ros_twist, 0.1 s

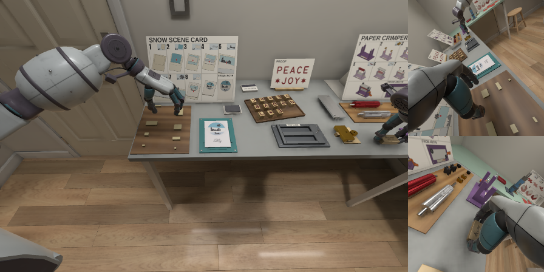R 839 -581 32, 0 -1 -100, 27 -96 1, 57, tips 22 19 153, 29 96 155, 6 96 155. L 651 314 113, -1 0 -100, -31 95 0, 66, tips 22 -15 153, 34 -101 155, 9 -101 154. Base. Head 17 51. Camera 212 22 559, 61 18 -77, 29 -96 0

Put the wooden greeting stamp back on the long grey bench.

right_twist: {linear: {x: 0.001, y: -0.001, z: -0.022}, angular: {x: 0.00, y: 0.00, z: 0.00}}
right_gripper: {position: 0.042}
right_thumb: {thumb_x: 0.000, thumb_y: 0.000, thumb_z: 0.000}
right_index: {index_x: 0.000, index_y: 0.000, index_z: 0.000}
right_middle: {middle_x: 0.000, middle_y: 0.000, middle_z: 0.000}
left_twist: {linear: {x: 0.000, y: 0.000, z: 0.000}, angular: {x: 0.00, y: 0.00, z: 0.00}}
left_gripper: {position: 0.066}
left_thumb: {thumb_x: 0.000, thumb_y: 0.000, thumb_z: 0.000}
left_index: {index_x: 0.000, index_y: 0.000, index_z: 0.000}
left_middle: {middle_x: 0.000, middle_y: 0.000, middle_z: 0.000}
cmd_vel: {linear: {x: 0.000, y: 0.000}, angular: {z: 0.00}}
head: {pan: 0.00, tilt: 0.00}
